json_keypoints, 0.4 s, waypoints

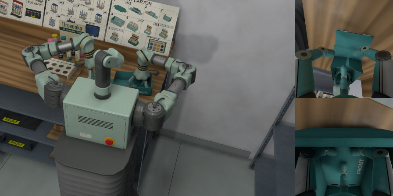R 525 -76 2, 0 1 -100, -96 28 0, 37, tips 0 -27 133, 23 13 132, -23 13 133. L 446 160 73, -3 -31 -95, 62 74 -26, 48, tips 0 32 132, 28 -16 132, -28 -16 133. Base. Camera -884 -283 1232, 73 8 -68, 20 -97 11
{"right": {"points": [524.4, -76.2, 122.4, 552.3, -83.5, 2.4, 497.4, -67.6, 2.3], "thumb": [0.0, -26.6, 132.6], "index": [23.1, 13.1, 132.4], "middle": [-23.0, 13.0, 132.6]}, "left": {"points": [449.4, 197.1, 187.7, 466.7, 185.6, 64.8, 424.9, 135.4, 82.2], "thumb": [0.0, 31.6, 132.1], "index": [27.6, -16.2, 132.4], "middle": [-27.5, -15.8, 132.9]}, "base": [0.0, 0.0, 0.000]}

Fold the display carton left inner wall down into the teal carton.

{"right": {"points": [523.9, -76.4, 113.7, 556.0, -85.1, -6.2, 492.9, -66.7, -6.4], "thumb": [0.0, -26.7, 133.1], "index": [27.4, 16.6, 136.7], "middle": [-28.3, 14.3, 136.4]}, "left": {"points": [432.1, 208.5, 167.8, 458.9, 210.7, 46.1, 404.0, 172.3, 51.9], "thumb": [0.0, 31.7, 132.0], "index": [27.8, -16.2, 132.4], "middle": [-27.0, -16.2, 132.8]}, "base": [0.0, 0.1, 0.000]}
